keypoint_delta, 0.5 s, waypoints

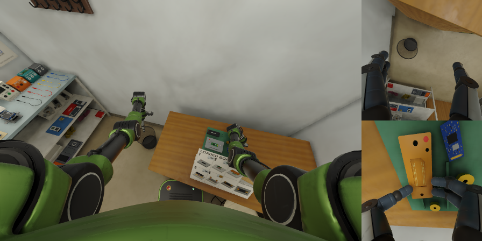R 479 994 353, 16 99 -6, -89 17 43, 33, tips 0 -25 128, 12 25 130, -12 25 130. L -287 858 501, 0 100 0, -3 0 -100, 126, tips 0 75 145, 12 -74 147, -12 -74 147. Base. Camera 1015, 0 86 52, 100 0 0

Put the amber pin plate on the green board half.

R474455501471505495509498499t500509497i500493498m500493498 L500500500 B500500500
